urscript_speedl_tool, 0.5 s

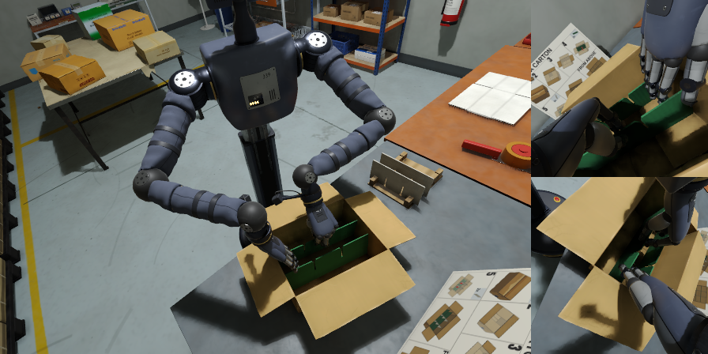R -120 733 362, -47 84 -26, 82 53 24, 30, tips 56 104 75, 26 143 97, 5 153 102, -17 145 98, -40 123 85. L 53 767 445, -2 100 2, -38 -3 92, 0, tips 14 -37 124, 24 -50 126, 6 -50 125, -10 -43 56, -22 -42 50. Base. Camera 862, -11 71 70, 99 15 0

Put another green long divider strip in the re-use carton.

speedl(in_tool([0.000, 0.000, 0.000, 0.00, 0.00, 0.00]), a=5) # right
rq_move(176) # right
set_thumb([0.000, 0.000, 0.000]) # right
set_index([0.000, 0.000, 0.000]) # right
set_middle([0.000, 0.000, 0.000]) # right
set_ring([0.000, 0.000, 0.000]) # right
set_little([0.000, 0.000, 0.000]) # right
speedl(in_tool([0.000, 0.000, 0.000, 0.00, 0.00, 0.00]), a=5) # left
rq_move(214) # left
set_thumb([0.000, 0.035, 0.005]) # left
set_index([0.003, -0.039, 0.002]) # left
set_middle([0.000, -0.034, 0.004]) # left
set_ring([0.000, 0.005, 0.004]) # left
set_little([-0.001, 0.002, 0.004]) # left
set_base([0.000, 0.000, 0.000])
